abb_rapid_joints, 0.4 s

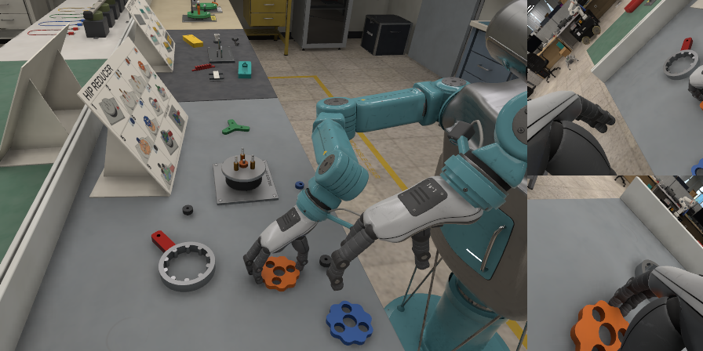R joints 100 3 -81 80 48 -85 71, 618 59 864, 0 0 -100, 100 8 0, 68, tips 15 6 125, 24 88 125, 7 88 125. L joints 125 52 -72 111 80 -97 57, 540 232 1061, 1 0 -100, -100 0 -1, 96, tips 15 12 123, 21 -106 124, 4 -106 125. Torso joints 156. Base. Camera 750 490 1409, -18 -79 -58, -98 19 3
T_ROB_R: MoveAbsJ [100.4,2.7,-81.0,79.8,47.7,-85.1,70.5], vmax, fine, tool0;
T_ROB_R: g_MoveTo 67.5;
T_ROB_R: Set_thumb [15.2,5.5,124.5];
T_ROB_R: Set_index [24.2,87.9,125.3];
T_ROB_R: Set_middle [6.6,88.2,125.1];
T_ROB_L: MoveAbsJ [124.8,52.4,-72.1,111.2,80.5,-96.8,56.6], vmax, fine, tool0;
T_ROB_L: g_MoveTo 96.0;
T_ROB_L: Set_thumb [15.2,12.0,123.1];
T_ROB_L: Set_index [21.2,-105.7,124.2];
T_ROB_L: Set_middle [4.1,-106.2,125.3];
Set_torso [155.6];
Set_base [0.0,0.0,0.0];

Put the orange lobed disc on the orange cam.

T_ROB_R: MoveAbsJ [101.9,2.8,-79.6,80.2,49.0,-86.8,69.9], vmax, fine, tool0;
T_ROB_R: g_MoveTo 52.8;
T_ROB_R: Set_thumb [15.4,13.8,124.6];
T_ROB_R: Set_index [23.7,82.9,125.4];
T_ROB_R: Set_middle [6.6,83.7,125.1];
